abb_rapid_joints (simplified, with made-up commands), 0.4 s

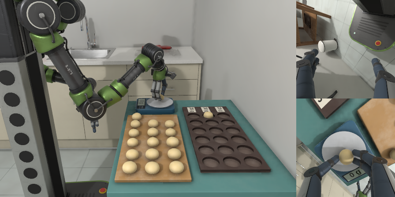R joints -28 15 112 17 -91 158, 502 40 920, 0 0 -100, -56 -83 0, 29, tips 0 -23 145, 12 24 146, -12 23 146. L joints -5 -52 126 0 -74 -71, 147 130 713, 16 -63 -76, -19 74 -65, 126, tips 0 75 145, 12 -74 147, -12 -74 147. Torso joints 577. Base. Camera 383 -1051 1351, 5 93 -38, 100 -6 -2
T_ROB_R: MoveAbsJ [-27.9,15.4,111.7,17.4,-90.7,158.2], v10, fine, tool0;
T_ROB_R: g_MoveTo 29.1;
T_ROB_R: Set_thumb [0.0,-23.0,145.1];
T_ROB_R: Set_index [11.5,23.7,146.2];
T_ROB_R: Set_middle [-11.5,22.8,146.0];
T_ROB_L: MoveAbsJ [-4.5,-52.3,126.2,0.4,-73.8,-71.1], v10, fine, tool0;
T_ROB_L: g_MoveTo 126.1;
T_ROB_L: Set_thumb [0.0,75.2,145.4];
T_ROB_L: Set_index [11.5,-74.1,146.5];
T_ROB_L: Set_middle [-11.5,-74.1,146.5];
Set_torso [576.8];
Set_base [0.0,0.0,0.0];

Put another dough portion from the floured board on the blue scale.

T_ROB_R: MoveAbsJ [-28.9,14.6,110.3,16.9,-88.1,158.4], v40, fine, tool0;
T_ROB_R: g_MoveTo 13.3;
T_ROB_R: Set_thumb [0.0,-15.9,143.1];
T_ROB_R: Set_index [11.5,17.7,145.2];
T_ROB_R: Set_middle [-11.5,16.8,145.0];
T_ROB_L: MoveAbsJ [-4.4,-52.3,126.2,0.5,-73.8,-71.2], v10, fine, tool0;
Set_base [0.1,0.1,0.0];
